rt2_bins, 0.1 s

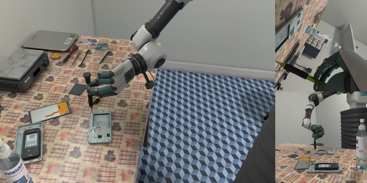R 294 -571 119, 79 -59 -19, 60 80 2, 4, tips 15 37 124, 24 57 125, 6 57 125, -10 37 58, -21 40 53. Camera 508 -36 577, -45 -62 -65, -82 58 1

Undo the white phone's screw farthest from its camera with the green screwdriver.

0 127 128 128 129 130 139 255 128 128 128 128 128 128 128 128 128 128 128 128 128 128 128
